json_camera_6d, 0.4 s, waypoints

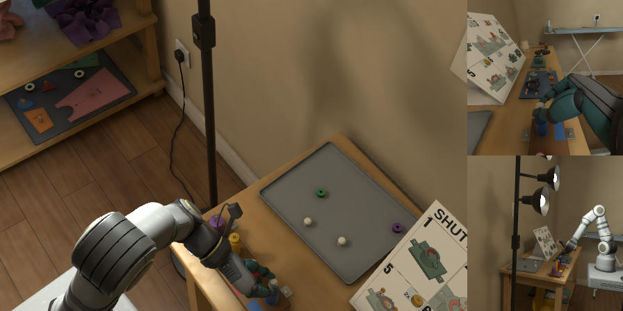R 72 240 1179, 70 24 67, 25 80 -55, 5, tips 14 28 105, 13 53 105, 6 37 55. Base. Camera 1214, 0 -56 -83
{"arm": {"position": [0.072, 0.240, 1.179], "rotation": [0.667, -0.550, -0.502, 0.250, 0.800, -0.545], "gripper": 0.005, "thumb": [0.014, 0.028, 0.105], "index": [0.013, 0.053, 0.105], "middle": [0.006, 0.037, 0.055]}, "base": [0.000, 0.000, 0.000]}

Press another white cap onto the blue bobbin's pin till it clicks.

{"arm": {"position": [0.072, 0.246, 1.188], "rotation": [0.667, -0.550, -0.502, 0.250, 0.801, -0.545], "gripper": 0.000, "thumb": [0.015, 0.033, 0.104], "index": [0.014, 0.049, 0.104], "middle": [0.006, 0.037, 0.055]}, "base": [0.000, 0.000, 0.000]}
